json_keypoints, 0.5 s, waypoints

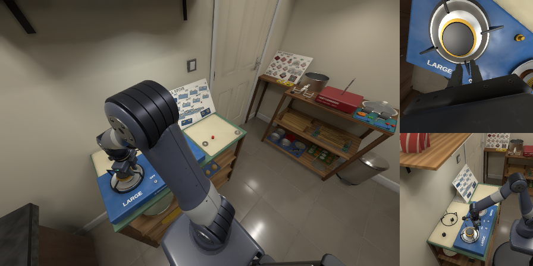R 458 137 146, 0 0 -100, 71 -70 0, 21. Base. Camera 3 102 729, 54 -46 -71, -64 -76 0
{"arm": {"points": [458.1, 137.4, 266.4, 443.5, 151.2, 146.4, 472.2, 122.7, 146.4]}, "base": [0.0, 0.0, 0.000]}

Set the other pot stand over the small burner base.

{"arm": {"points": [538.9, 94.5, 292.7, 524.3, 108.5, 172.7, 553.0, 80.0, 172.7]}, "base": [0.0, -0.2, 0.000]}
